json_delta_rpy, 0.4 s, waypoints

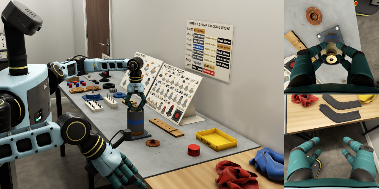R 476 -330 240, 60 22 -77, 34 -94 0, 56, tips 19 -36 131, 19 36 131, -19 36 131, -19 -36 131. L 415 461 159, 0 -1 -100, -99 -12 0, 21, tips 19 18 131, 19 -19 131, -19 -19 131, -19 19 131. Base. Camera 549 -1050 708, -6 95 -30, 100 7 0

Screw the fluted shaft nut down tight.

{"right": {"position": {"x": -0.1, "y": 0.6, "z": 0.2}, "thumb": {"thumb_x": 0.0, "thumb_y": -0.2, "thumb_z": 0.0}, "index": {"index_x": 0.0, "index_y": 0.7, "index_z": -0.3}, "middle": {"middle_x": 0.0, "middle_y": 0.9, "middle_z": -0.2}, "ring": {"ring_x": 0.0, "ring_y": 0.3, "ring_z": 0.2}}, "left": {"position": {"x": -0.9, "y": 3.5, "z": 0.7}, "rotation": {"roll": 0.5, "pitch": 0.1, "yaw": -2.0}, "index": {"index_x": 0.0, "index_y": -0.1, "index_z": 0.1}, "middle": {"middle_x": 0.0, "middle_y": 29.8, "middle_z": -14.9}, "ring": {"ring_x": 0.0, "ring_y": -32.0, "ring_z": -16.0}}}
